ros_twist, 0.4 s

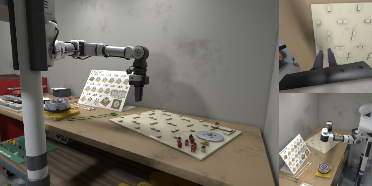R 605 -226 143, -1 1 -100, 99 -17 -1, 16. Base. Camera -174 -592 299, 90 42 -14, 43 -90 4

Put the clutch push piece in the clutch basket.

twist: {linear: {x: -0.035, y: -0.237, z: -0.001}, angular: {x: 0.00, y: -0.01, z: 0.23}}
gripper: {position: 0.016}
cmd_vel: {linear: {x: 0.000, y: 0.000}, angular: {z: 0.000}}
